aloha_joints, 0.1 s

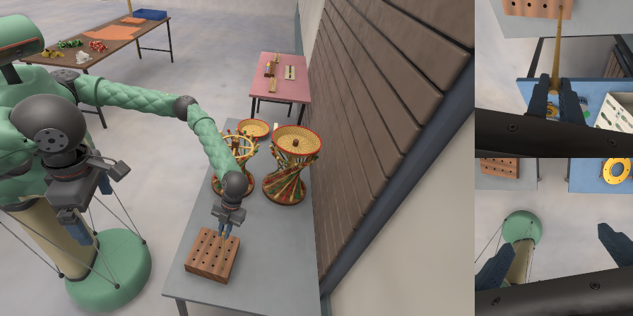R joints 19 117 2 117 123 -97 25, 495 -551 1446, 0 0 -100, 0 -100 0, 110. L joints 85 -6 -88 66 -81 77 -51, 763 -385 1077, -17 -28 -94, 85 -52 0, 15. Torso joints 785. Base. Camera 728 -871 1868, 10 75 -66, 99 -8 5
[1.480, -0.111, -1.544, 1.150, -1.413, 1.340, -0.889, 0.13, 0.335, 2.037, 0.041, 2.048, 2.145, -1.696, 0.444, 1.00, 0.785, 0.000, 0.000, 0.000]

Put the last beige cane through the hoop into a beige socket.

[1.501, -0.109, -1.531, 1.158, -1.401, 1.357, -0.880, 0.07, 0.337, 2.036, 0.040, 2.049, 2.144, -1.696, 0.444, 1.00, 0.785, 0.000, 0.000, 0.000]
